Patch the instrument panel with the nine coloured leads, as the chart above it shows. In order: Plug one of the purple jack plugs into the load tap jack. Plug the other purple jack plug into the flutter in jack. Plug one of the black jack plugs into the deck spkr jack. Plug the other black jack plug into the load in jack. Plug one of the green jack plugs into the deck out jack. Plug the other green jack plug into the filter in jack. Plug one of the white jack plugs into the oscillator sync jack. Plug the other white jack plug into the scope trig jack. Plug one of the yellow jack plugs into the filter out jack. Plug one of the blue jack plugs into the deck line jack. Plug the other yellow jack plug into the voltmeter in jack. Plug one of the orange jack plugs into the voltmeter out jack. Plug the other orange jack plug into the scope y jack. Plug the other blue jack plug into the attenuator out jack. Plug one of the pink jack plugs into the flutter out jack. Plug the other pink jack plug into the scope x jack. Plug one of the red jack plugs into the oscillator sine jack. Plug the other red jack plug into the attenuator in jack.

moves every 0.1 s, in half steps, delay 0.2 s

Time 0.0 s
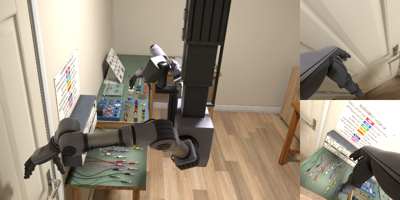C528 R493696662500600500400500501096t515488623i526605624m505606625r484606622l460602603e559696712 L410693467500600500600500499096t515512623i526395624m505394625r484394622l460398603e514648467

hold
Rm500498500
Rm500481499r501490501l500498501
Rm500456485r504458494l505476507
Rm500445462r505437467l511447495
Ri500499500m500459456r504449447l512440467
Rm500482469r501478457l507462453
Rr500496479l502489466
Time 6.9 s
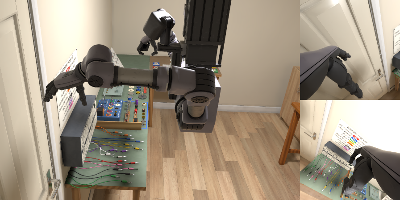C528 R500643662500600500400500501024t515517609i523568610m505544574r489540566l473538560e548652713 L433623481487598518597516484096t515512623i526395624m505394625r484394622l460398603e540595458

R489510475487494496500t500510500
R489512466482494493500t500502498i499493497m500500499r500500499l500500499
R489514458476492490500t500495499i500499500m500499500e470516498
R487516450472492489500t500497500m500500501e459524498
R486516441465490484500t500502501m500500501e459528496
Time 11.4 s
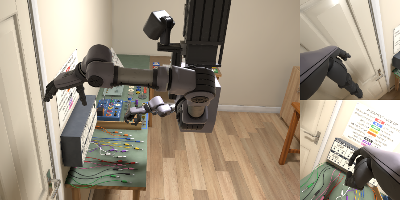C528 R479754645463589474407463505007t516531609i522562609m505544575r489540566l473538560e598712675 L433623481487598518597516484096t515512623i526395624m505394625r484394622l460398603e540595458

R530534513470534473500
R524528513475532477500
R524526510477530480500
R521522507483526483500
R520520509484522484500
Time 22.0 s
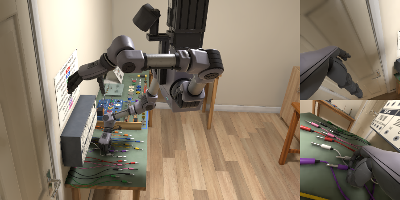C528 R439828671509599487468490406000t515539609i522557610m505544575r489540566l473538560e506740696 L446623501483598514598516508096t515512623i526395624m505394625r484394622l460398603e556595504

R567454492t500505500
R589446489499502498500t500504500
R580434494496516487500t500502500i500499500
R550428498491530473500t501503497i500494497m500500499r500500499l500500499
R522440503487544460500t501507495i499490495m500500497r500500497l500500497
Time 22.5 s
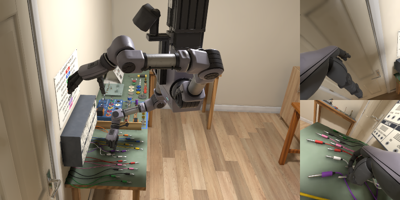C528 R456816669512598486464491407000t515545609i522557610m505544575r489540566l473538560e529738706 L446623501483598514598516508096t515512623i526395624m505394625r484394622l460398603e556595504

R509458503485554450500t502510493i499488493
R502472506484558446500t501508495i499491495m500500497r500500497l500500497
R500476506484558446500t501502499i500497499m500500497r500500497l500500498
R501478508483560444500t501499500i500501500m500500497r500500497l500500498
R500478506483558444500m500500497r500500497l500500498
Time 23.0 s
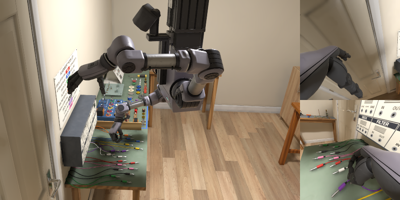C528 R460804670540583462424506435000t514546607i521553608m505544571r489540562l473538556e531732717 L446623501483598514598516508096t515512623i526395624m505394625r484394622l460398603e556595504

R498480507483556444500m500500497r500501498l500501498
R496480508483556444500l500501499
R494482508483556444500i500499500m500500499r500501500l500501500
R492484507483556442500m500500501
R488488508483554442500r500500501
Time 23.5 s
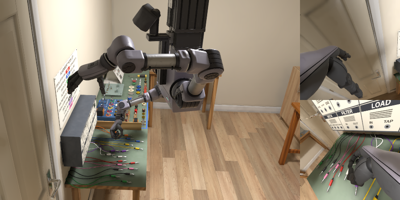C528 R459797670546552428413543475000t515544607i522555609m505544567r488541559l473539554e531727723 L446623501483598514598516508096t515512623i526395624m505394625r484394622l460398603e556595504

R487490506483552444500i500498499
R485492507483552442500t501502499
R484496508483554442500
R481498506483552442500t501502500
R482500504480552441500
